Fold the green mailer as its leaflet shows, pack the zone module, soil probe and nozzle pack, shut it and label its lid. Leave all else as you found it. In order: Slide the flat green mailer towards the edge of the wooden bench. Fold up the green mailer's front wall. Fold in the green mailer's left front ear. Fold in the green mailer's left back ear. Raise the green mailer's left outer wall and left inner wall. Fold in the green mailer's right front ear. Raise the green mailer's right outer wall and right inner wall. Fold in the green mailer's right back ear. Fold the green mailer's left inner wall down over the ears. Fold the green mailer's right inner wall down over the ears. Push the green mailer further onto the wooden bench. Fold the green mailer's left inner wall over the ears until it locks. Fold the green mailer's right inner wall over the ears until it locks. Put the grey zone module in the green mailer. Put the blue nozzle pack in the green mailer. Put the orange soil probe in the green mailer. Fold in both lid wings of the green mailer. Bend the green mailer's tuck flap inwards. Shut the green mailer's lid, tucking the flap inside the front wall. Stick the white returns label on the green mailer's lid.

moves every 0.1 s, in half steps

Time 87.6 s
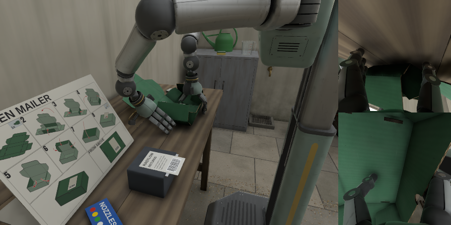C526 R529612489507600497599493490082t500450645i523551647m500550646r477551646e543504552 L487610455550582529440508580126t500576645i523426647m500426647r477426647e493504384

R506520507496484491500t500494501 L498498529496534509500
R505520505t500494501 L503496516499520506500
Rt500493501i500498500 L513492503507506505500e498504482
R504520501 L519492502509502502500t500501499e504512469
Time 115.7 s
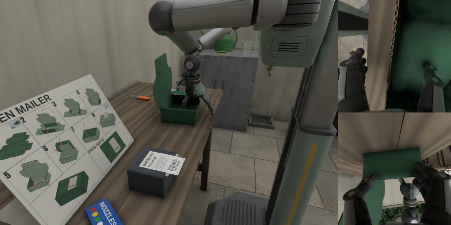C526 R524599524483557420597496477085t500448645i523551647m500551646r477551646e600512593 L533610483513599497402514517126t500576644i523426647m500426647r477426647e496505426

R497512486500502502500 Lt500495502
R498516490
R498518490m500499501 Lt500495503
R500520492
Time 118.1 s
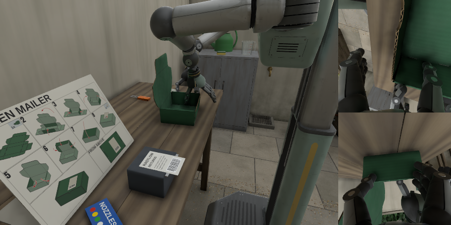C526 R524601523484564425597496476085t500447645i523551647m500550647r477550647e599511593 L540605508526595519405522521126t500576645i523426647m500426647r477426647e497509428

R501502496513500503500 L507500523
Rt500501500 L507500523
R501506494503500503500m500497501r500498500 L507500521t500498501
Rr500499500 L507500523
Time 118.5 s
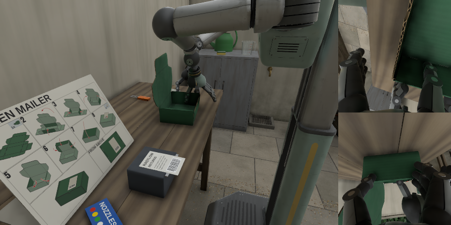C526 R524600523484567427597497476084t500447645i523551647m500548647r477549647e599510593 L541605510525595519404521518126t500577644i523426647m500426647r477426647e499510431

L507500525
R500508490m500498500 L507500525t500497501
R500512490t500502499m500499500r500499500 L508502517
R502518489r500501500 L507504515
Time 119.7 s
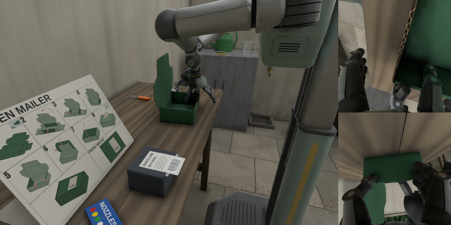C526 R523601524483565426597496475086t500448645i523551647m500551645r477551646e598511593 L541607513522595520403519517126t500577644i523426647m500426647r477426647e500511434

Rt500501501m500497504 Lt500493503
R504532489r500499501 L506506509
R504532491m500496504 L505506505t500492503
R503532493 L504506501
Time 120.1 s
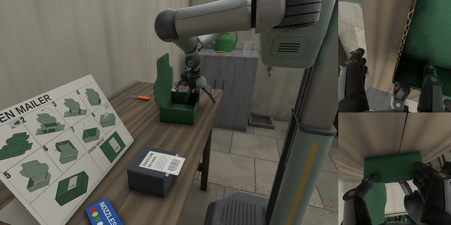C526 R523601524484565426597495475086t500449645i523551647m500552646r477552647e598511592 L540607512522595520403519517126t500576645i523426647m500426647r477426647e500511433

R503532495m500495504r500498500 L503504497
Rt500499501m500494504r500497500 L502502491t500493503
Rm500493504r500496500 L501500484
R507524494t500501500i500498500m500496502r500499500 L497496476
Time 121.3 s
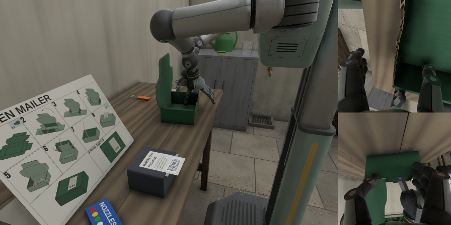C526 R523599525482567428597500476082t500450645i523549647m500549647r477550646e601509593 L539607507526594520405522522126t500575645i523426647m500426647r477426647e497511428

Rr500501500
hold
Ri500501500
hold
R503500497 L501500496
hold
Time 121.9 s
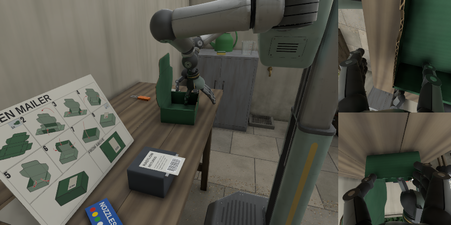C526 R524599526482567428597500476085t500448645i523550647m500550646r477551646e601509593 L539607507526594520405522522126t500576645i523426647m500426647r477426647e497511427

hold
hold
R511490514502502500500 L501472487e494476493
R519482531502504498500t500502500i500499500m500498500r500498500 L500444473
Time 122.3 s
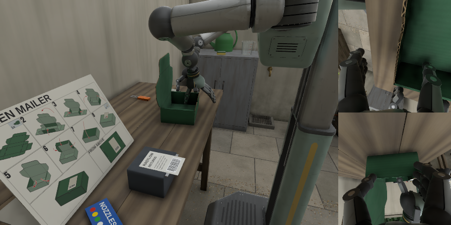C526 R525598528482567428597500475085t500448645i523550647m500550646r477551646e602509594 L539603506526594520405522522126t500576645i523426647m500426647r477426647e497509427

R515482534501508496500t500505500i500495500m500495500r500495500 L502430461
R508488529503514493500m500495500r500495500 L500428451
R501494522504520491500i500495500m500495500r500495500 L493434440500498500500
R496500519504522489500t500502500i500495500m500495500r500495500 L485446430498498500500t500498500i500502500m500502500r500502500
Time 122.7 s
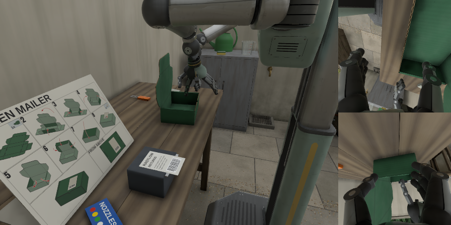C526 R526596535477570432593495463075t500452645i523545647m500545646r477545646e609507595 L538589494526595520405522521126t500576645i523426647m500426647r477426647e493500415

R494502518505524487500t500502500i500495500r500495500 L473466420498496500500t500495500i500506500m500505500r500505500
R491502516505526487500t500503500m500497500 L465484413496494501500t500492500i500508500m500508500r500508500
R491502514505526487500t500503500 L460496408496492501500t500490500i500510500m500510500r500510500e499488410
R491504514505528487500t500504500 L458502407496492501500t500490500i500510500m500510500r500510500e502486405
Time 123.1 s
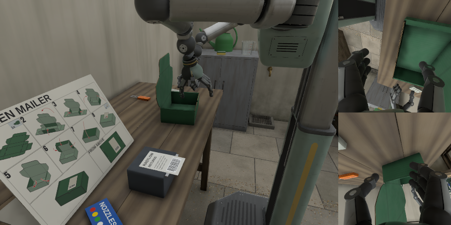C526 R524597539472575440583487446070t500454645i523541647m500542646r477541646e611506595 L529585475524595519403521515111t500566646i523437647m500437647r477437647e491495396

R491502514505528487500t500501500i500499500m500499500r500499500 L456504407496492501500t500492499i500510499m500510499r500510499
R493502516505526487500t500506500i500496500m500496500r500496500 L456504407497492503500t500493499i500510499m500510499r500510499
R491504516505526487500t500501500i500500499m500499500r500499500 L455502405497492503500t500494500i500510500m500511500r500511500
R491504514505526487500t500501500i500501500r500501500 L457502405496492501500t500494500i500505500m500505500r500506500
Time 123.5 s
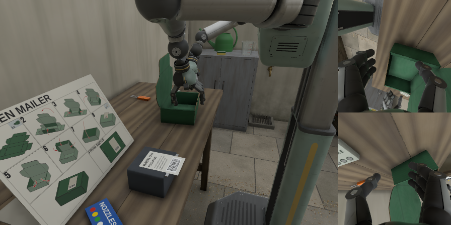C526 R522598543469580449568481429065t500458645i523540646m500540646r477539647e611506595 L519586455521596519402520509091t500558645i523449647m500449646r477450646e495494374

R491502514505526487500 L456502407496490501500t500492499i500505500m500506500r500506500
R489502515505526487500m500501500 L456504407497490503500t500491499i500505500m500505500r500505500e538492418
R489502517505528487500e482492500 L456504407497492503500t500498500i500501500m500501500r500501500e539492424
R491502516505528487500 L456502407497492503500t500495500i500505500m500505500r500506500
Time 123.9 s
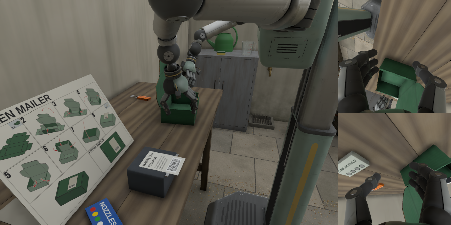C526 R519599547468585459550478416065t500457645i523541647m500540646r477541646e609506595 L508587435519597518402519502081t500552645i523453647m500453646r477454646e503493354

R489502517505526487500 L456502407497492503500t500501500i500502500m500502500r500501500
R491506516505526487500 L456504407494490501500t500497500
R489502517505526487500 L456502409494488501500t500497500i500502500m500501500r500501500
R491502516505526487500 L456504409495488503500t500486500i500507500m500506500r500506500
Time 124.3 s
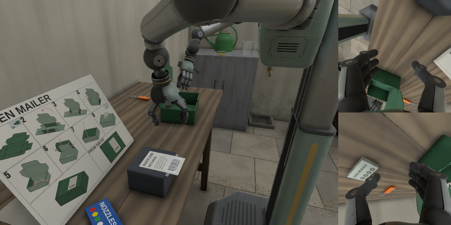C526 R517600551470590468530477407065t500457645i523541647m500540646r477541646e605505595 L498588414516597516402518493075t500549645i523456647m500456646r477456646e513494340

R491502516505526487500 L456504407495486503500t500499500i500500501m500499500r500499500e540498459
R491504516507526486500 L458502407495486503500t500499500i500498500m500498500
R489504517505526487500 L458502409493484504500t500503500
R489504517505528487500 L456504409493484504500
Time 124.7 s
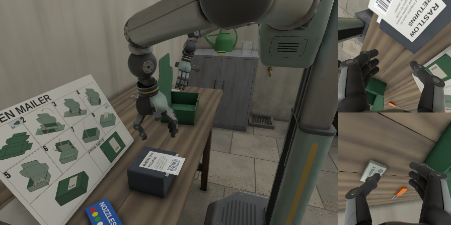C526 R514601555474594478508479403065t500457645i523541647m500540646r477541646e599505594 L488589394512598514403515481073t500546645i523455647m500455646r477455646e523495331

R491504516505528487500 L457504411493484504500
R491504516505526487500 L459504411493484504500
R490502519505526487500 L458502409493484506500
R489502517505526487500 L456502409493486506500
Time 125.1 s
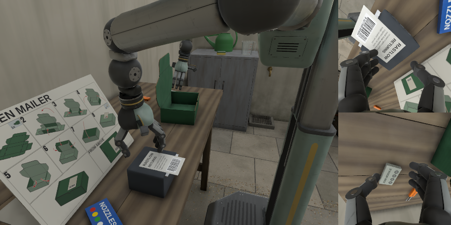C526 R512603559480597486486483402065t500457645i523541647m500540646r477541646e592505592 L477590374508599511406511469073t500546645i523455647m500455646r477455646e529497326

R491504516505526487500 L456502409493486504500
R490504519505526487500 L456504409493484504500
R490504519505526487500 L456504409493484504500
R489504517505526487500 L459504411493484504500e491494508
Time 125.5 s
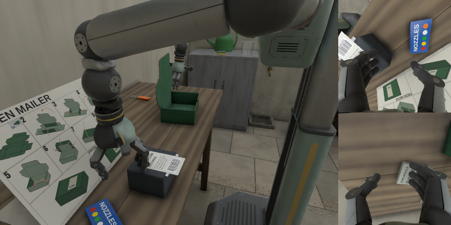C526 R509604563488599493465490407065t500457645i523541647m500540646r477541646e585505589 L467591353505600507410508457073t500546645i523455647m500455646r477455646e530497326

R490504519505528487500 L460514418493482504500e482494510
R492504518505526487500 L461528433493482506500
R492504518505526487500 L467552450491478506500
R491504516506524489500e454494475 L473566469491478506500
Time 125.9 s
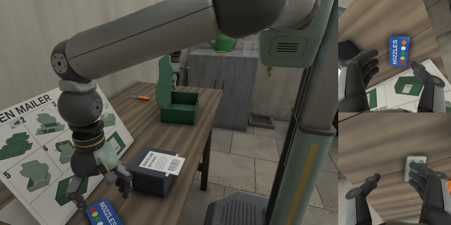C526 R507605567497600498448497415065t500457645i523541647m500540646r477541646e576505585 L459598340502600503416503446073t500546645i523455647m500455646r477455646e526498329

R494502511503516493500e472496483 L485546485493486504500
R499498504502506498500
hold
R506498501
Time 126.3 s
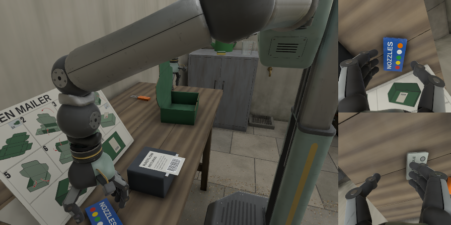C526 R506605568500600500442500419065t500457645i523541647m500540646r477541646e573504583 L457604338500600500420500440073t500546645i523455647m500455646r477455646e523500331

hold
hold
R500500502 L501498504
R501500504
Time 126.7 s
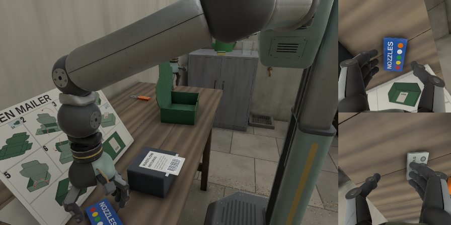C526 R506605568500600500442500418065t500457645i523541647m500540646r477541646e573505583 L456604339500600500420500440073t500546645i523455647m500455646r477455646e523500331

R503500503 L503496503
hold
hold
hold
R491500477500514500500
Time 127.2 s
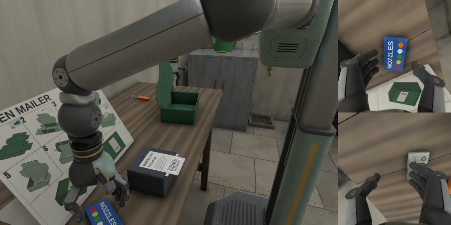C526 R506605568500600500442500418065t500457645i523541647m500540646r477541646e573505583 L456604339500600500420500440073t500546645i523455647m500455646r477455646e523499331

R478500454500530500500
R471498443500534500500
R475498448500532500500
R487498468500520500500
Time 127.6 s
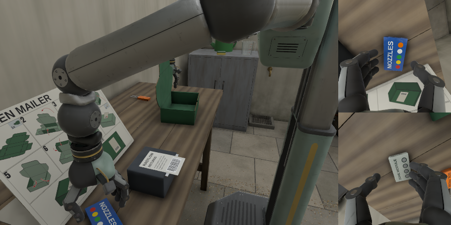C526 R500605557500600500425501434065t500457645i523541647m500540646r477541646e566507578 L456604339500600500420500440073t500546645i523455647m500455646r477455646e523499331

hold
hold
hold
hold
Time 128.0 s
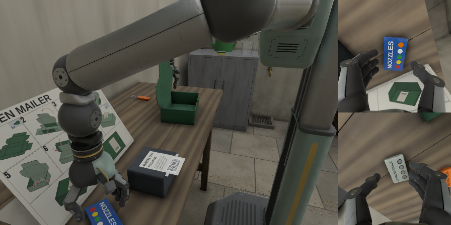C526 R500605556500600500423500436065t500457645i523541647m500540646r477541646e565507577 L457604339500600500420500441073t500546645i523455647m500455646r477455646e523499331

hold
hold
hold
R502496502
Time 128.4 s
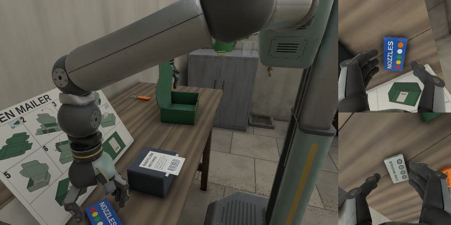C526 R500605556500600500423500436065t500457645i523541647m500540646r477541646e565507577 L456604339500600500420500441073t500546645i523455647m500455646r477455646e523499331

hold
hold
hold
R498506500500488500500 L504508501
R494512501500474500500 L506518501
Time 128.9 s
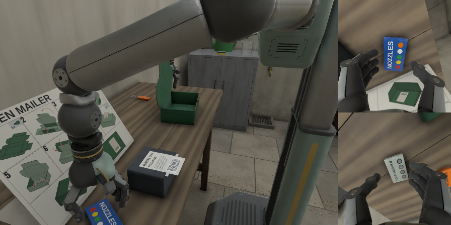C526 R499605556500600500425500434065t500457645i523541647m500540646r477541646e565507577 L457605339500600500420500441073t500546645i523455647m500455646r477455646e523500331

R494514501500470500500 L504520501
R494514499500472500500 L504518501
R498520500500482500500 L504518501
R500524502498492502500 L504518501
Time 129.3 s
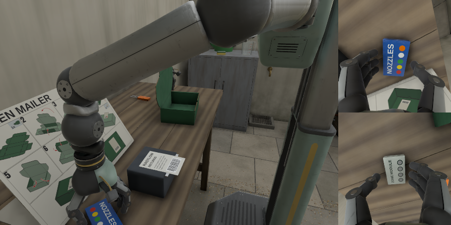C526 R498609556501600500439501420065t500457645i523541647m500540646r477541646e562508575 L457610339500600500420500440073t500546645i523455647m500455646r477455646e522501332

R502526502498496502500 L502516502
R502524502 L502512502
R502514500 L502506502
hold
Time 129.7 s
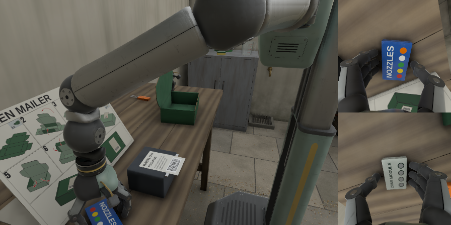C526 R497613556500600500441500419066t500457645i523541647m500540646r477541646e562511574 L457613339500600500420500441073t500546645i523455647m500455646r477455646e521502332

R502504502500500500500 L502500500
hold
Rt500502500i500498500m500498500r500498500 Lt500498500i500502500m500502500r500502500
Rt500505500i500495500m500495500r500495500 Lt500495500i500505500m500505500r500505500
hold
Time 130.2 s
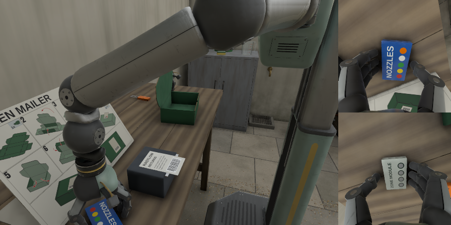C526 R497613556500600500441500419064t500457645i523540647m500539646r477540646e562511574 L457613339501600500420501440072t500545645i523456646m500456646r477456646e521502333

Ri500495500m500495500r500495500 Li500505500m500505500r500505500
Rt500505500i500495500m500495500r500495500 L502500502t500495500i500505500m500505500r500505500
Rt500505500i500495500m500495500r500495500 Li500505500m500505500r500505500
Rt500505500i500495500m500495500r500495500 Lt500495500i500505500m500505500r500505500
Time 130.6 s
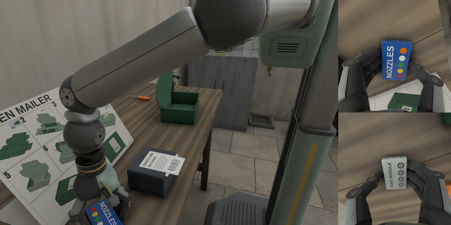C526 R497613556500600500441500419057t500459645i523536647m500534646r477534647e562511574 L457613339500600500420500441063t500542645i523461646m500461646r477461646e521502333

Rt500505500i500495500m500495500r500495500 Lt500495500i500505500m500505500r500505500
Rt500505500i500495500m500495500r500495500 Lt500495500i500505500m500505500r500505500
Rt500505500i500495500m500495500r500495500 Lt500495500i500505500m500505500r500505500
Rt500505500i500495500m500495500r500495500 Lt500499500i500505500m500505500r500505500
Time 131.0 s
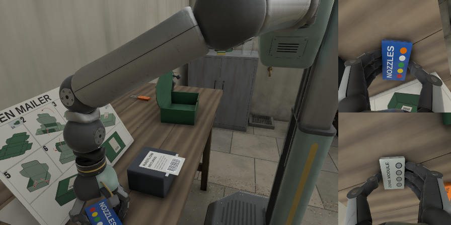C526 R497613556500600500441500419050t500461645i523532647m500529647r477529647e562511574 L457613339500600500420500441056t500539645i523465646m500465646r477465646e521502332

Rt500505500i500495500m500495500r500495500 Li500500501m500500501r500500501
Rt500501500i500495500m500495500r500495500 Lt500495499i500501500m500501500r500501500
Ri500495500m500499500r500500499 Lt500491499i500502500m500502500r500502500
Ri500495500m500501500r500501500 Lt500488498i500504499m500504499r500504499
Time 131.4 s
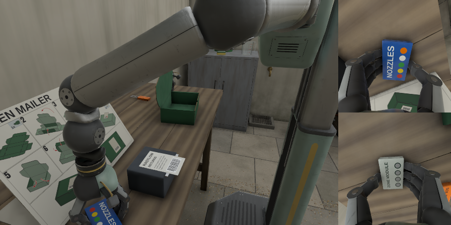C526 R497613556500600500441500419048t500461645i523528647m500527647r477526647e562511574 L457613339501600500420501441055t500538645i523466647m500466647r477466647e521502333

Ri500499500m500499500r500499500 Li500505499m500505499
Rt500506499i500498499m500497499r500496499 Li500506499m500506499r500506499
Rt500510498i500496499m500494499r500494499
Rt500511498i500495499 L502498500
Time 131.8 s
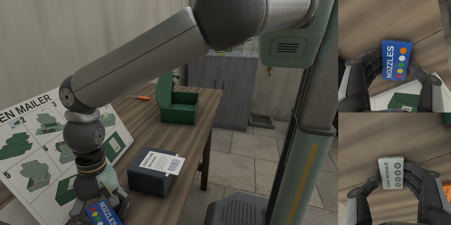C526 R497613556500600500441500419047t500462645i523527646m500526646r477525646e562511574 L457613339500600500420500441053t500537645i523466646m500466646r477466646e521502333

R504492501 L502488500
R504480501i500495499r500495499e500484502 L502476502
R502466502 L503464503
R504458501 L504458501
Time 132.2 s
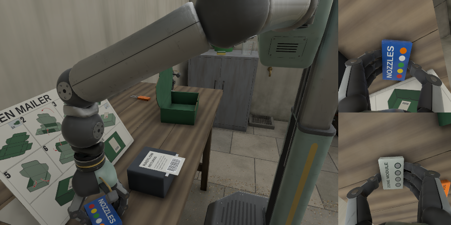C526 R497611556500600500441500419046t500463645i523527646m500526647r477525646e563508575 L457610339501600500420500440053t500537645i523466646m500466646r477466646e522501331

R504452501e498466502 L504452501
R504454501e498460500 L502452502
R502470500e493474497 L502470502500502500500
hold
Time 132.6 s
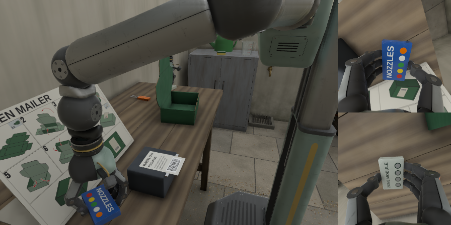C526 R498601556500600500441500419046t500463645i523527646m500526647r477525646e563501576 L457600339500600500419500441053t500537645i523466646m500466646r477466646e525499329

hold
hold
L502496502
hold
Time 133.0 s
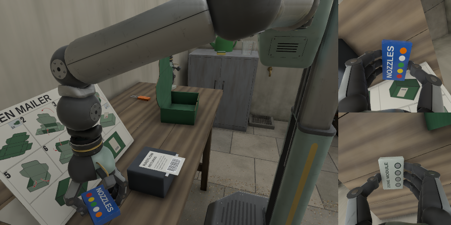C526 R497601556500600500441500419046t500463645i523527646m500526647r477525646e563501576 L457600339500600500419500441053t500537645i523466646m500466646r477466646e525499329

R505498503 L504496501
L504496501
hold
L502496502
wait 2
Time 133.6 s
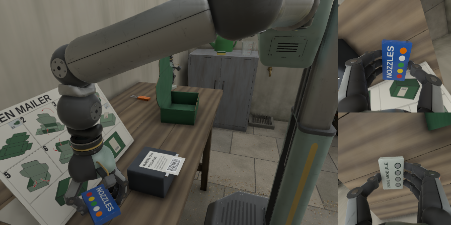C526 R498601556500600500441500419046t500463645i523527646m500526647r477525646e563501576 L457600339500600500419500441053t500537645i523466646m500466646r477466646e525499329

R544482497500492500500
R582464491500482500500e553464540
R593458484500478502500e557454539
R585460476500478500500e547464529
